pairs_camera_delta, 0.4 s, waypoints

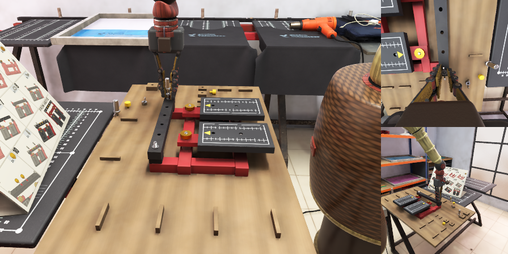R -64 -107 910, 0 87 50, -100 -3 6, 15. Camera 461, -1 -87 -50

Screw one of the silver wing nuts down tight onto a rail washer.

position x=+1 y=+2 z=+0 rotation rx=-0.1 ry=+45.7 rz=+26.1 grip=-6
